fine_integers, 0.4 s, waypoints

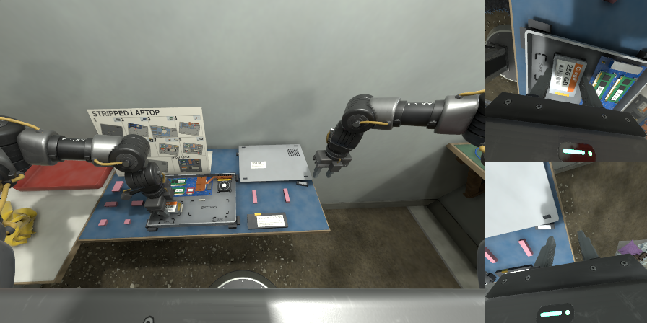R 520 -318 89, 0 -1 -100, 4 -100 0, 43. L 408 286 33, 0 0 -100, 100 5 0, 53. Base. Head 0 50. Camera 127 0 642, 64 0 -77, 0 -100 0
51984,-31807,8939,31360,622,-42,4327,40797,28645,3319,21681,22707,27,5290,0,0,0,16,8772

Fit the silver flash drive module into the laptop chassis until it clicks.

51996,-31831,8927,31363,623,-43,4327,40809,28497,2526,21675,22726,51,4083,9,1,4,21,8761
